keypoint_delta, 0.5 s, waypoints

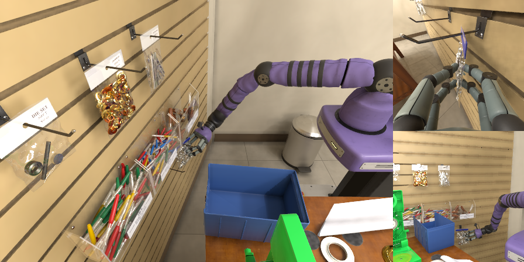R -53 786 739, -65 37 -66, -72 0 70, 1, tips 19 -6 149, 18 10 149, -18 9 149, -18 -8 148. Camera 1399, -1 66 75, 100 2 0

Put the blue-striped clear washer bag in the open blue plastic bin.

R510495497498501503504501496t500520490i500473487m500474486r500525487
